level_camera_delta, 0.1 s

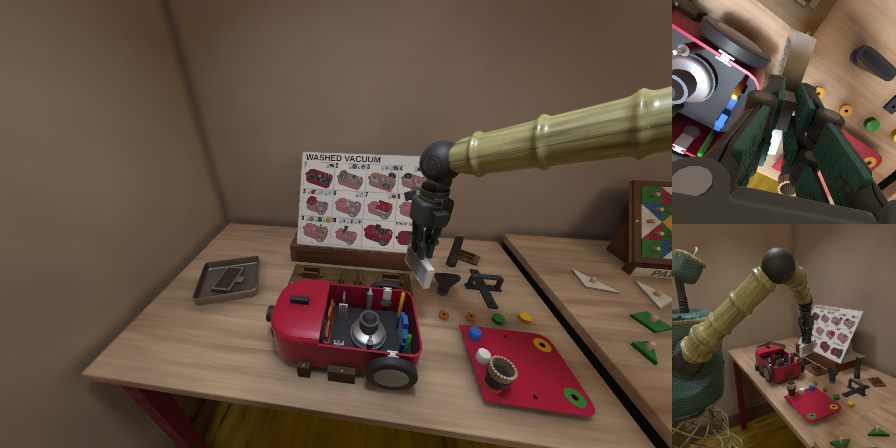R 227 381 501, 2 100 1, 98 -2 18, 11. Base. Camera 629, 0 52 85, 100 0 0

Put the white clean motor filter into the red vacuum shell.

R450502478499508501496 B500500500
